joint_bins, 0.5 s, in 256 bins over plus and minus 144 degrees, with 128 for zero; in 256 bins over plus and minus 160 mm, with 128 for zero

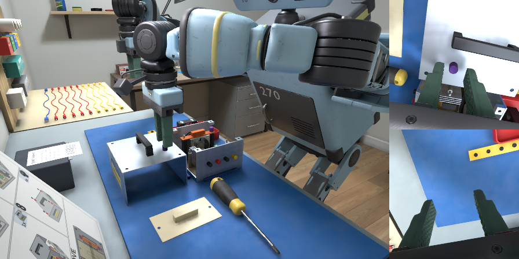R joints 138 38 -87 87 -76 105 -129, 547 -221 200, 0 0 -100, -1 100 0, 50. L joints 134 21 -96 76 -77 92 -125, 587 108 122, 0 0 -100, 0 -100 0, 27. Torso joints 357. Base. Camera 768 583 365, -44 -80 -40, -88 48 -1

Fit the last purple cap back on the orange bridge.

128 128 128 128 128 128 128 115 127 128 128 129 127 127 128 62 128 128 128 128
